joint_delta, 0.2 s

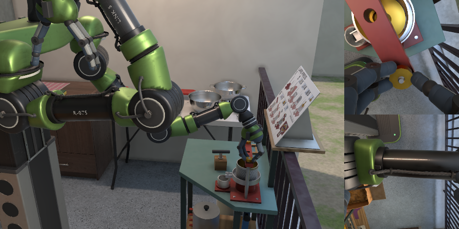R joints 6 91 122 4 108 -3, 238 -244 1569, 0 0 -100, 100 0 0, 126, tips 0 -75 146, 12 74 147, -12 74 147. L joints 16 34 77 27 -82 139, 699 341 1020, -1 -1 -100, 88 -48 0, 18, tips 0 20 145, 12 -15 146, -12 -17 146. Torso joints 699. Base. Camera 631 -930 1762, -19 90 -40, 98 20 -1

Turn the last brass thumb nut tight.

R500501501500499500500 L506511482535471435485t500474488i500519492m500522491 B500500500
